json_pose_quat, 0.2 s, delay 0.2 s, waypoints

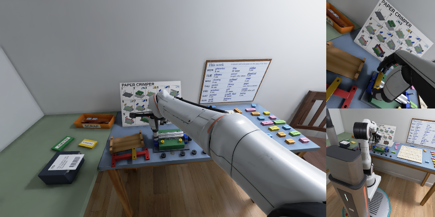R 545 135 92, 0 1 -100, 100 1 0, 66, tips 21 21 177, 34 108 178, 9 110 178, -15 61 79, -31 60 72. Base. Camera 29 147 577, 84 -9 -54, -11 -99 0
{"arm": {"position": [0.545, 0.135, 0.092], "rotation": [0.006, -0.702, -0.712, -0.004], "gripper": 0.066, "thumb": [0.021, 0.021, 0.177], "index": [0.034, 0.108, 0.178], "middle": [0.009, 0.110, 0.178], "ring": [-0.015, 0.061, 0.079], "little": [-0.031, 0.060, 0.072]}, "base": [0.000, 0.000, 0.000]}

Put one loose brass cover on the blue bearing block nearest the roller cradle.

{"arm": {"position": [0.545, 0.135, 0.082], "gripper": 0.052, "thumb": [0.022, 0.033, 0.175], "index": [0.033, 0.102, 0.178], "middle": [0.009, 0.103, 0.177], "ring": [-0.015, 0.062, 0.079], "little": [-0.030, 0.059, 0.073]}}
